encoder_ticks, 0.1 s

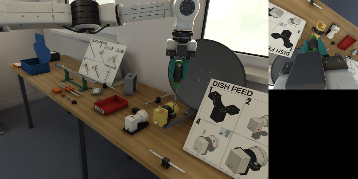R joints 28 88 70 31 -72 -98 94, 798 -494 298, 0 0 -100, -48 88 0, 33. Torso joints 386. Base. Camera 169 -772 526, 74 55 -39, 61 -79 2
2363,3048,2844,2397,1232,932,3122,33,386,0,0,2048

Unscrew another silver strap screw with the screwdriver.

2365,3040,2838,2396,1242,935,3304,0,386,0,0,2048
